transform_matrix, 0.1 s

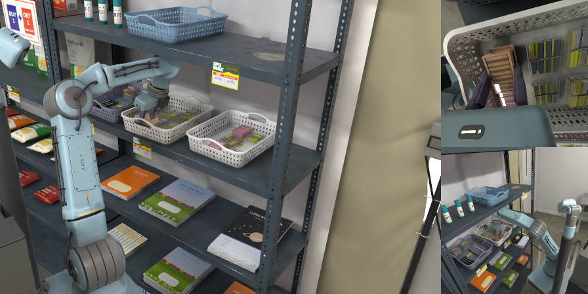R 420 303 48, -9 33 -94, 96 27 1, 39. Base. Camera -257 -761 574, 61 65 -45, 74 -67 5
matrix: -0.259 0.962 -0.085 0.420 0.904 0.273 0.328 0.303 0.339 0.008 -0.941 0.048; gripper: 0.039
base: 0.000 0.000 0.000

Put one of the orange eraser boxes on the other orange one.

matrix: -0.259 0.962 -0.085 0.422 0.904 0.272 0.329 0.308 0.339 0.008 -0.941 0.046; gripper: 0.029
